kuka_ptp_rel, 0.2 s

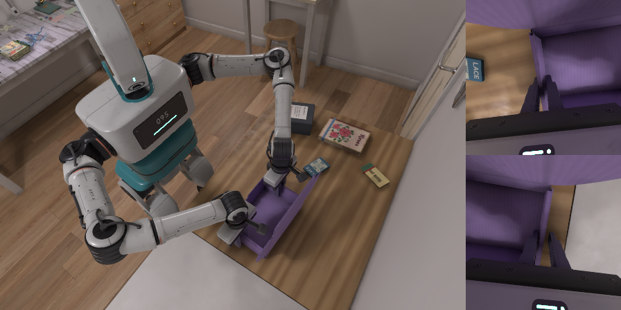R joints 98 22 -107 87 -82 77 -117, 492 -88 813, 0 0 -100, 0 -100 0, 24. L joints 100 29 -111 90 -81 74 -123, 494 140 809, -1 0 -100, -1 -100 0, 14. Torso joints 282. Base. Camera 739 -297 1728, -43 41 -81, 78 62 -10

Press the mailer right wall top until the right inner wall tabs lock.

L: GRIP(13.6)
